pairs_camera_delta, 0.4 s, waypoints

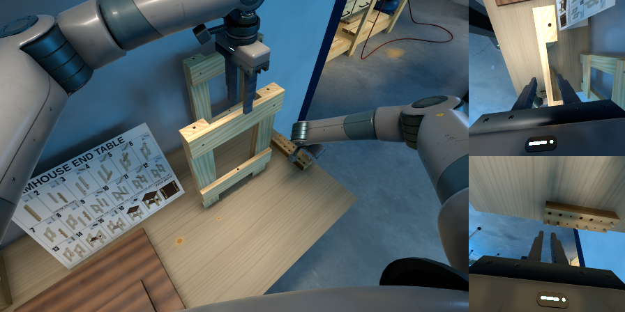R 335 -19 992, 42 22 88, -63 -63 45, 19. L 14 -141 595, 0 58 81, -61 -65 46, 53. Base. Head -9 54. Camera 899, 0 -58 -82

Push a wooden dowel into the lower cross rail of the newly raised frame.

R: position x=+5 y=+21 z=+37 | L: position x=+0 y=+0 z=+0 | base forward=+0 left=+0 turn_left=+0.0
